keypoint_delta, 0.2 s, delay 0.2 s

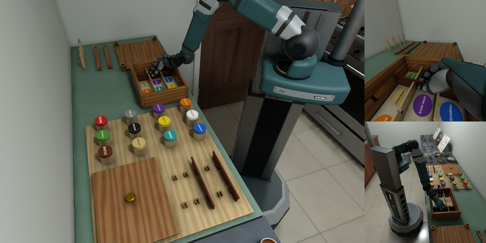R -152 721 1111, -64 74 -20, -29 0 96, 1, tips 15 39 125, 24 55 126, 7 55 126. Base. Camera 767, 0 70 72, 100 -1 0

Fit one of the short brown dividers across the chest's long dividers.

R500501500502500495499500504t500497500i500503500m500503500 B500500500
